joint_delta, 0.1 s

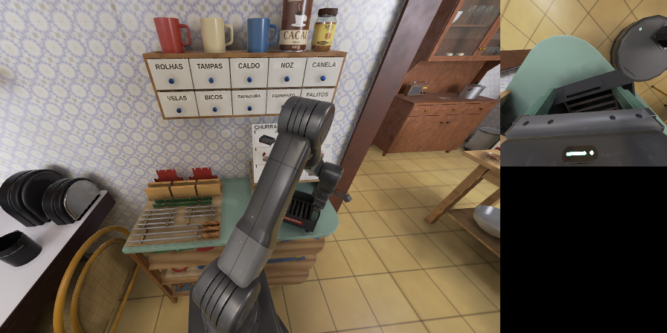R joints 51 49 82 0 49 -91, 344 -452 92, 0 0 -100, -65 76 0, 110. Torso joints 494. Base. Camera -83 -22 749, 77 -18 -61, -23 -97 0

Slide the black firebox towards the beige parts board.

R504505488499500377500 B500500500
